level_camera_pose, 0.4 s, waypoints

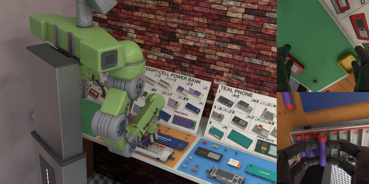R 63 993 1425, -16 98 11, 78 20 -60, 12, tips 18 -15 130, 18 14 130, -18 14 130, -18 -14 130. L -244 919 1811, 0 100 -1, 96 0 29, 126, tips 18 74 147, 18 -74 147, -18 -74 147, -18 74 147. Base. Camera 1029, 2 45 90, 100 -4 0
R516748606484598511578520440012t500500500i500500500m500500500r500500500 L439730703500600499596500529126t500500500i500500500m500500500r500500500 B500500500

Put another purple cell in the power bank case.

R517748606482598510583520449000t500504497i500493496m500492496r500509496
